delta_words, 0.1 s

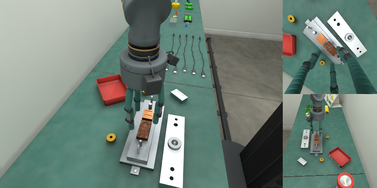R 8 359 308, 0 100 0, 97 0 -22, 66. Camera 462, 1 66 75, 100 -2 0

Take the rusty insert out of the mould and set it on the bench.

R right 1 down 35 away 1 tipaway 0 close 4
